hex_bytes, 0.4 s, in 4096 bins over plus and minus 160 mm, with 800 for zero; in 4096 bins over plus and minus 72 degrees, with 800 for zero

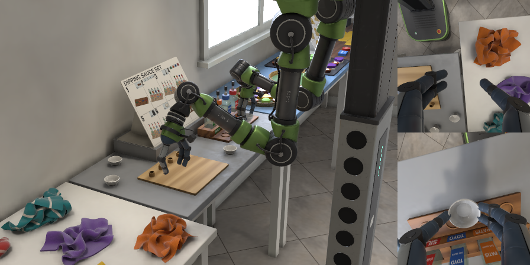R 211 888 2221, -3 100 -4, -61 -5 -79, 48, tips 0 -32 145, 12 33 147, -12 32 147. L -90 771 1496, 0 100 0, -64 0 -77, 59, tips 0 38 145, 12 -38 146, -12 -38 146. Base. Camera 968, -1 40 92, 100 1 0

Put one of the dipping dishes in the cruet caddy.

5674567AF8017FA8E9BD58008008008008008008008008007FE7FB7FF800800800878800800800800800800800800800800800800
